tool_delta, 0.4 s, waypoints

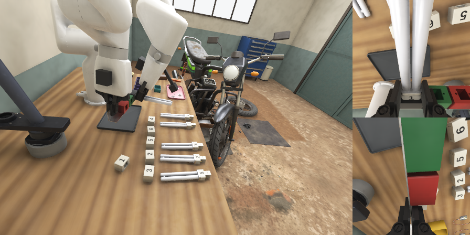R -157 284 426, -3 98 -17, 98 -1 -22, 2. L -85 280 545, -33 94 5, -14 0 -99, 31. Camera 442, 9 56 82, 99 -16 0

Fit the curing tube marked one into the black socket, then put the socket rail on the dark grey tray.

R500502499500500502498 L500502501501499504469
